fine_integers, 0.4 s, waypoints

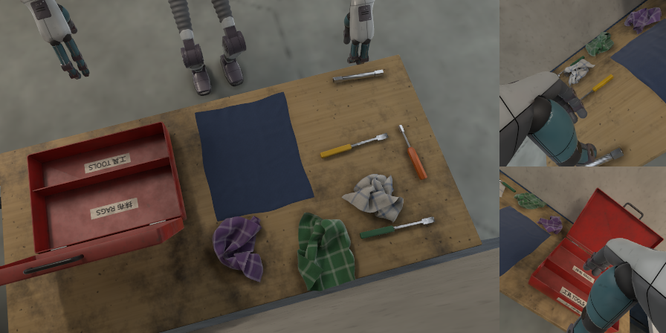R 523 -399 1171, 0 0 -100, 100 0 0, 119, tips 21 -14 152, 30 130 154, 6 130 155. L 667 370 1004, 0 0 -100, -99 12 0, 49, tips 22 -23 153, 30 -92 154, 6 -92 154. Base. Camera 1243 -107 2020, -29 6 -96, 31 95 -4
52347,-39867,117118,-22209,-22211,-28,11900,2126,-1354,15192,2996,12955,15362,573,13023,15453,66724,37023,100369,20815,-23526,-88,4878,2161,-2278,15312,2954,-9160,15444,606,-9232,15431,0,0,0

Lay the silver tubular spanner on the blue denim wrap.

52373,-39879,117113,-22220,-22209,-9,11900,2125,-1353,15192,2996,12954,15362,572,13023,15453,67614,44470,92417,20329,-23993,-50,4941,2165,-2345,15343,2952,-9311,15419,606,-9257,15446,12,-6,0
